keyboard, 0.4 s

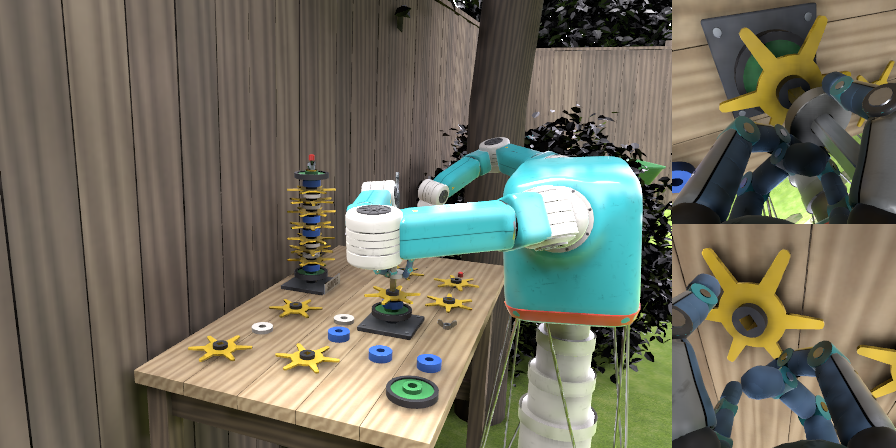R 247 488 1652, -19 98 7, 40 14 -91, 32, tips 0 -63 123, -11 0 104, 0 -18 79, -61 0 123. L 132 415 1259, 17 94 29, -29 -23 93, 13, tips 0 44 124, -11 0 103, 0 17 79, -35 0 123. Base. Camera 543, 0 22 97, 100 -1 0

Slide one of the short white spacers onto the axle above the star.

R> a1 f43 w2 L> f32 x13
